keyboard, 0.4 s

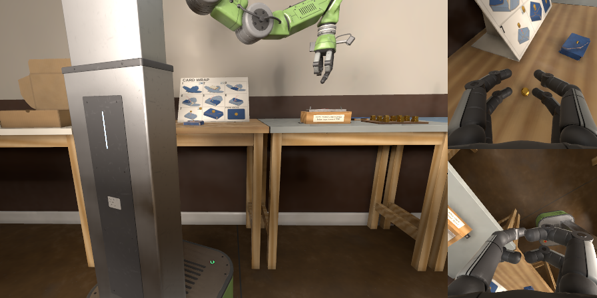R 370 -82 832, 0 100 0, -52 0 -85, 0, tips 1 0 147, 18 11 109, -18 11 109, -18 -11 108. L -357 57 1207, 75 58 33, 36 7 -93, 36, tips 18 27 147, 18 -26 147, -18 -26 146, -18 26 146. Base. Camera 909, 0 21 98, 100 1 0

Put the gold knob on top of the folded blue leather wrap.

L> a6 f6 s2 k7 e6 j30 x1
